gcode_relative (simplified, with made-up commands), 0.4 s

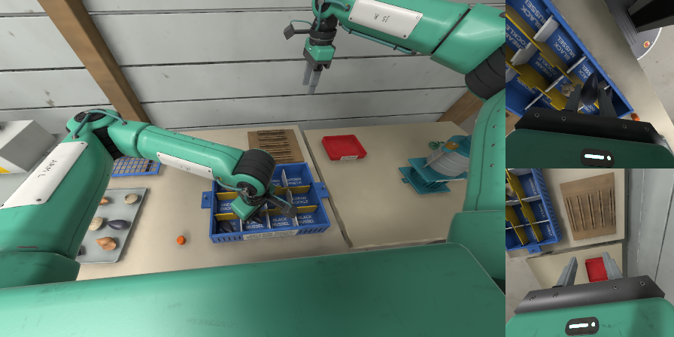R 677 -247 302, 1 0 -100, 100 1 1, 50. L 324 -27 106, 0 1 -100, -65 76 0, 33. Base. Camera 128 -8 579, 61 -5 -79, -9 -100 0

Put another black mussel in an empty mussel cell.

T2 G91 G1 X-0.7 Y-3.0 Z-6.8 A0.0 B0.0 C0.0 S27.8
